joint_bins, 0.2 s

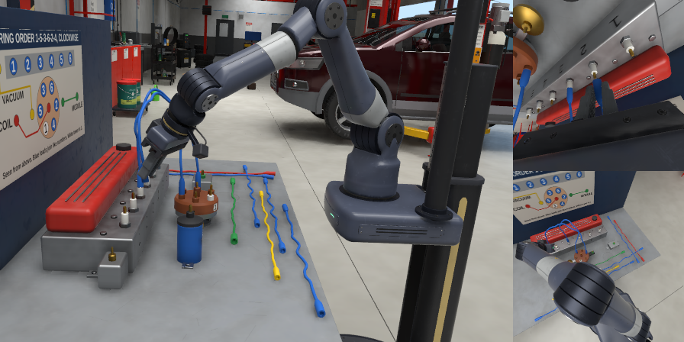R joints -31 46 68 -35 52 73, 629 229 999, 50 -23 -84, 40 92 -1, 13. Torso joints 518. Base. Camera 456 1227 1293, -6 -96 -27, -100 5 6

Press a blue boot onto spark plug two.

135 132 136 103 105 137 0 128 128 128 128
